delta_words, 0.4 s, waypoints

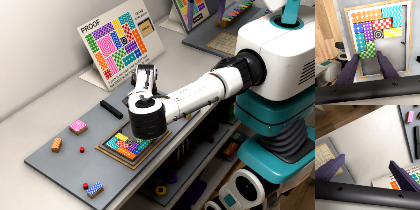R 196 729 1432, -1 100 1, -92 -1 -38, 128. L -40 930 972, 0 100 0, -81 0 58, 54. Base. Camera 992, 0 63 77, 100 0 0

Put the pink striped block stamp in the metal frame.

R right 0 L right 27 up 33 away 47 cw 5 open 7 B500500500
